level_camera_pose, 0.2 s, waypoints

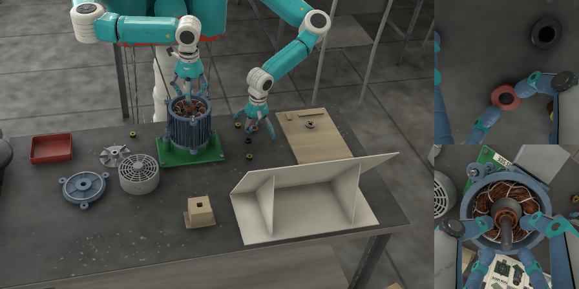R -55 871 1156, 1 100 0, 100 -1 -4, 43, tips 0 -28 123, 28 0 123, 0 28 123, -28 0 123. L 175 1112 1272, 0 100 0, -63 0 -78, 27, tips 0 20 111, 86 0 116, 0 -20 111, -86 0 116. Base. Camera 1118, 2 69 73, 100 -4 0
R486718539501600500600499496043t500500500i500500500m500500500r500500500 L544778568500600500437500422027t500500500i500500500m500500500r500500500 B500500500

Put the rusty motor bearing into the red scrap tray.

R486725539501600500600499496043t500499501m500501501 L544779568499600499437499422012t500497499m500503498
